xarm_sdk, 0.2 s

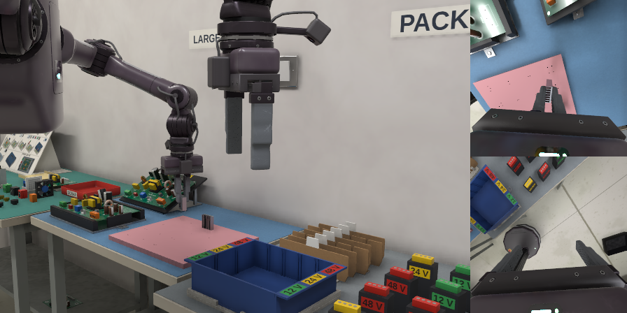R 389 -424 322, 0 0 -100, 0 -100 0, 110. L 419 361 74, 0 0 -100, 99 17 0, 11. Base. Camera 230 -999 409, 24 96 -16, 97 -24 0
right.set_servo_cartesian([388.7, -424.2, 321.9, -179.9, 0.1, 0.0])
right.set_gripper_position(850)
left.set_servo_cartesian([419.0, 361.0, 73.8, 180.0, 0.2, 99.9])
left.set_gripper_position(85)
base.move(0.0, 0.0, 0.0)

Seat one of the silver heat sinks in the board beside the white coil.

right.set_servo_cartesian([389.1, -424.0, 321.9, -180.0, 0.0, 0.0])
left.set_servo_cartesian([397.5, 380.2, 73.3, 180.0, 0.2, 80.6])
left.set_gripper_position(57)
